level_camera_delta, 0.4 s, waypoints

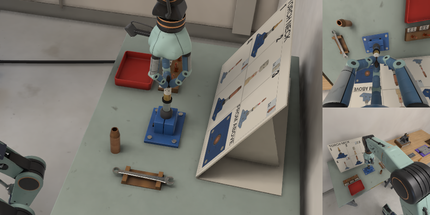R 42 752 895, 1 100 0, 77 0 64, 5, tips 0 -10 146, 9 6 146, -9 6 146. Camera 907, 2 68 73, 100 -4 0

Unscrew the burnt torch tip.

R500500500499396500495t500510495i487491492m513492492
